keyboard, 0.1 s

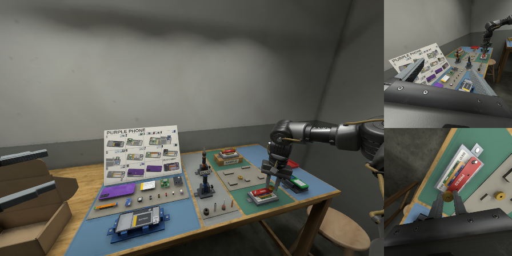R 379 453 493, 0 100 0, -89 0 46, 24. L -373 199 276, 64 7 77, 70 36 -62, 110. Base. Camera 508, 0 31 95, 100 0 0

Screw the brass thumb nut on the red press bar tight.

R> x6
